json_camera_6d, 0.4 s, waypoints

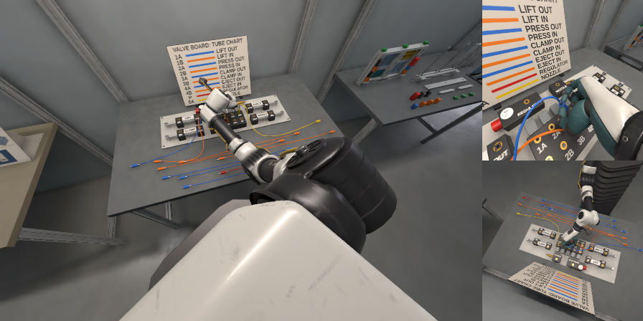R -98 -287 839, -35 14 93, 66 -67 35, 2, tips 17 35 106, 20 58 108, 6 45 62, -11 43 56, -22 42 51. Base. Head -45 60. Camera 695, 0 -50 -87
{"arm": {"position": [-0.098, -0.287, 0.839], "rotation": [-0.666, -0.732, -0.142, 0.659, -0.667, 0.348], "gripper": 0.002, "thumb": [0.017, 0.035, 0.106], "index": [0.020, 0.058, 0.108], "middle": [0.006, 0.045, 0.062], "ring": [-0.011, 0.043, 0.056], "little": [-0.022, 0.042, 0.051]}, "base": [0.000, 0.000, 0.000], "head": [-0.784, 1.047]}

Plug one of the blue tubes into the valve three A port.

{"arm": {"position": [-0.100, -0.274, 0.870], "rotation": [-0.605, -0.776, -0.178, 0.695, -0.624, 0.356], "gripper": 0.000, "thumb": [0.020, 0.054, 0.094], "index": [0.023, 0.039, 0.096], "middle": [0.006, 0.045, 0.062], "ring": [-0.010, 0.043, 0.056], "little": [-0.021, 0.042, 0.052]}, "base": [0.000, 0.000, 0.000], "head": [-0.783, 1.047]}
